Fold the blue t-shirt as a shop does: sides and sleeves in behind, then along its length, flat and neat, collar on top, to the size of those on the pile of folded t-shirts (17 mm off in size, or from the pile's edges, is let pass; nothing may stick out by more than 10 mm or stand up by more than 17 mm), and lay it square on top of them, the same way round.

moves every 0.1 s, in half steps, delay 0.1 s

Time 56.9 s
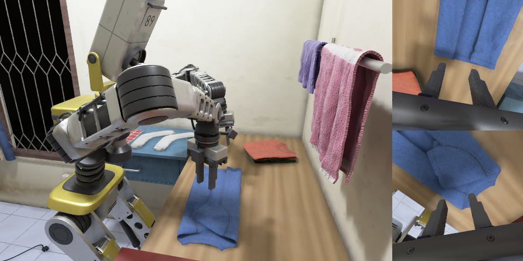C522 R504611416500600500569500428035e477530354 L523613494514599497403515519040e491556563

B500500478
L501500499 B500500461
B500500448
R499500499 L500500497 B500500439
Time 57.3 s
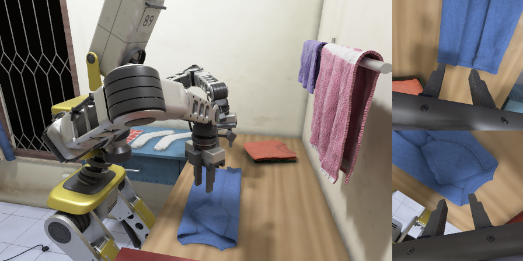C522 R502611411500600500565500424035e471530351 L526613487514599496404515526040e498556558

R499500499 B500500433
B500500431
B500500434
B500500440
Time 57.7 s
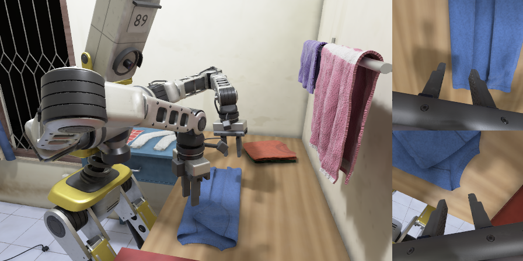C522 R492611396500600500548500412035e450530343 L531613466513599494411514544040e518556541

B500500450
B500500464
B500500479
R501500501 L500500503 B499500490
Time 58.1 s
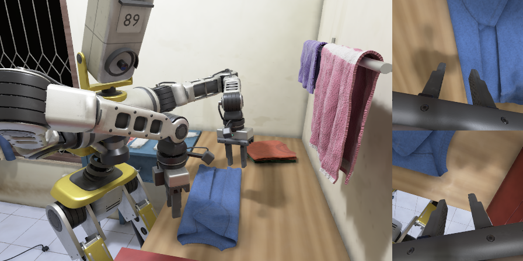C522 R483611386500600500534500406035e433530341 L532613449512599492419514557040e531556525

B496500486
B491500470
L499500499 B487500453
B485501442
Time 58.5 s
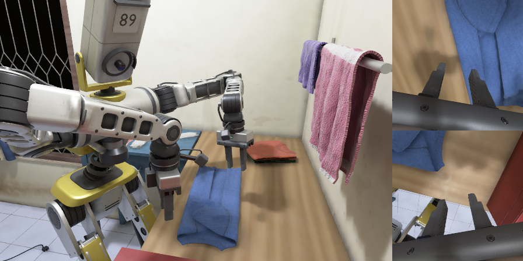C522 R478611384500600500528500404035e425530342 L531613444511599491423514562040e533556520

R499500499 B484501438
L501500499 B484501441
B486501450
L500500500 B491500465
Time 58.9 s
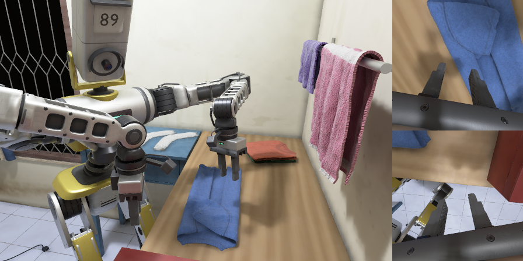C522 R459611380500600500510500401035e400530348 L522613429509599489435514575040e539556504

B496500483
R503500500 L501502501 B499500501
B498500517
R501500501 B496500532
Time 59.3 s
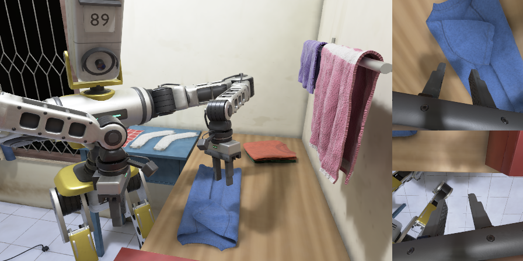C522 R452611379500600500504500400035e391530351 L518613425509599489440515579040e540556498

R501500501 L500498503 B494500544
B493500555
L500500503 B492499563
L500500503500498500500 B491499569
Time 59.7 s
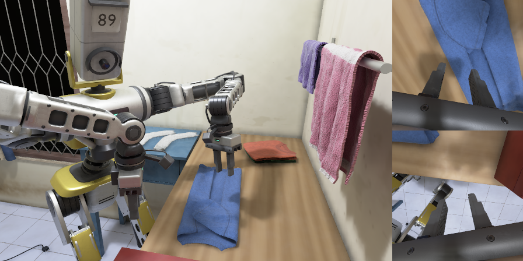C522 R461611386500600500517500401035e404530351 L521613440510599490431514571040e532556516

L500500500 B490499571
B490500570
B491500566
B492500560
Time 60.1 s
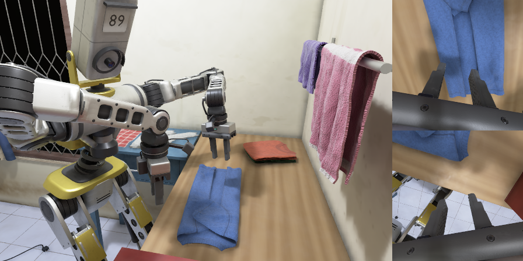C522 R473611401500600500538500407035e425530354 L519613466512599492417515553040e514556543

R500500500 B494499550
B495499538
B497500525
L500500497 B499500511
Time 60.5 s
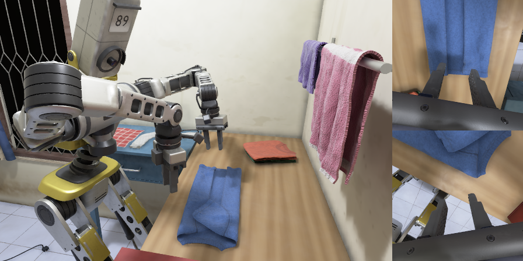C522 R479611413500600500552500414035e439530359 L515613485513599494409515539040e498556559

R499500499 L500500497501502501500
hold
L500500500500500500500
hold
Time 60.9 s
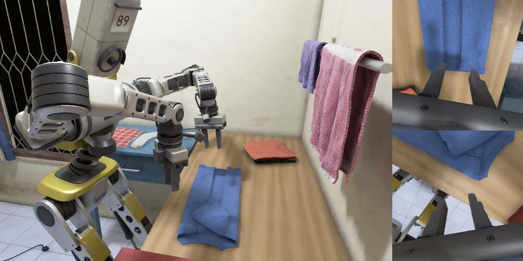C522 R480611414500600500553500415035e441530359 L514613486513599495409514539040e496556560

hold
hold
R527500487500508500500 L487500476501510501500
R553502474500514500500 L474500452503520503500
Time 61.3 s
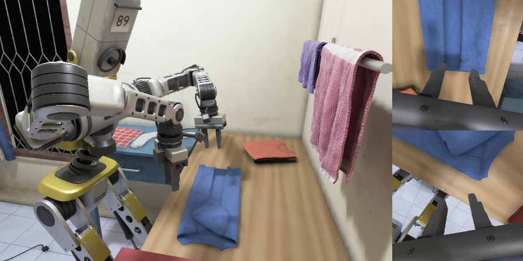C522 R480611414500600500553500415035e441530359 L514613486513599495409514539040e496556561

R562504468500516500500 L472502443503522503500
R560504469500518500500 L473502444503522503500
R557502472500518500500 L472500445504524504500
R555504472500516500500 L472500445503524506500
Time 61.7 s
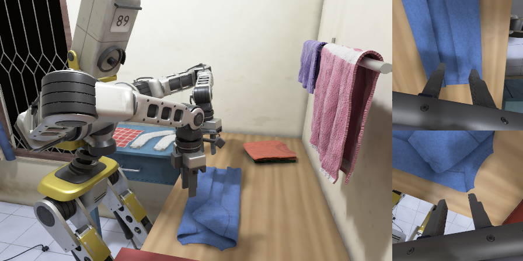C522 R494611407499600500541500409035e444533360 L507614474510599495417511555040e504553550

R552506475499516499500 L475502445501522504500e524484440
R549506478499518499500 L476504447503522503500
R546506478500518500500 L476502447503524503500
R543506478500518500500e517508514 L476502447501522504497
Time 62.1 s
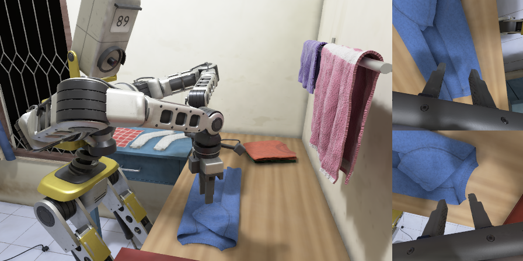C522 R505612402499600500528500404035e448537362 L502614461506600497428507569040e510550536

R539506482500516497500e517506514 L478504445501522504500
R535508487500516497500e516510512 L479504447503522503500
R531510488500518500500 L479504447503524503500
R527508490500518500500 L481504448503524503500
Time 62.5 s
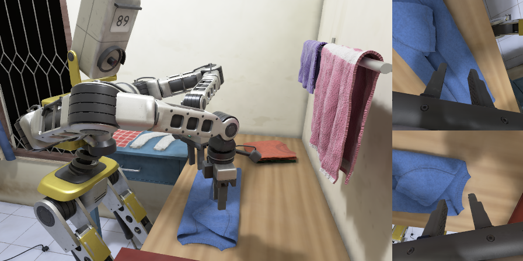C522 R513614398500600500516500401035e452539365 L497615449503600498441503580037e513550521

R523508494500516500500 L482504447503522503500
R518508495500516500500 L482506447501522504500
R514510500499514499500 L483506448500524503500
R510514501499512499500 L483508448500528500500
